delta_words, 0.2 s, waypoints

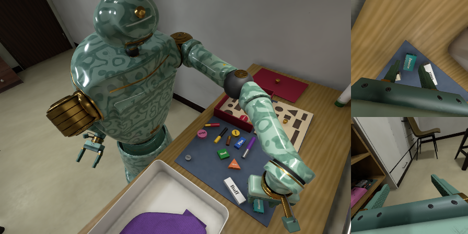R -591 870 467, -33 28 -90, -93 4 36, 110. L 208 582 160, 0 100 0, -97 0 22, 48. Base. Camera 1367, -7 74 66, 100 9 0

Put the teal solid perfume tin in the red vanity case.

R right 0 L down 12 ccw 1 B500500500
